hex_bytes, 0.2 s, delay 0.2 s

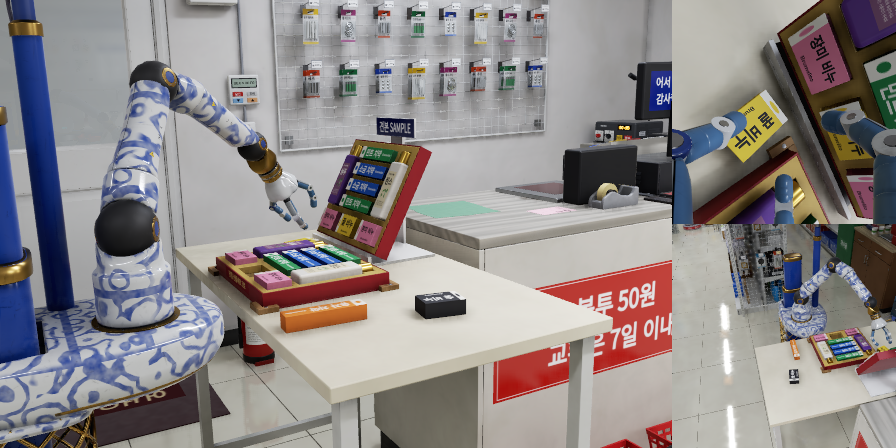R -105 327 1725, 42 79 45, 86 -19 -47, 74, tips 0 -45 146, 39 22 147, -39 23 147. Base. Camera 436, -1 20 98, 100 3 0

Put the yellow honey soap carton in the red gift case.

7E07D78687E87FC7EB79E800800800800800800800800800800800800
